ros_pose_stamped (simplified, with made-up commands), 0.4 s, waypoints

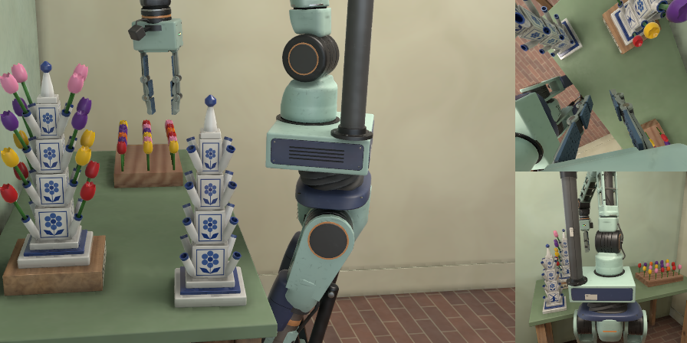R 336 148 338, -5 -4 -100, 100 6 -5, 42. Base. Camera -147 1579 643, 17 -94 -29, -98 -19 3
pose: {position: {x: 0.3358, y: 0.1475, z: 0.3378}, orientation: {x: -0.687, y: -0.726, z: 0.032, w: 0.003}}
gripper: {position: 0.0417}
base: {forward: 0.0000, left: 0.0000, turn_left: 0.000}

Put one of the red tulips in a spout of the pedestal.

pose: {position: {x: 0.4171, y: 0.0233, z: 0.3035}, orientation: {x: -0.738, y: -0.675, z: 0.024, w: -0.001}}
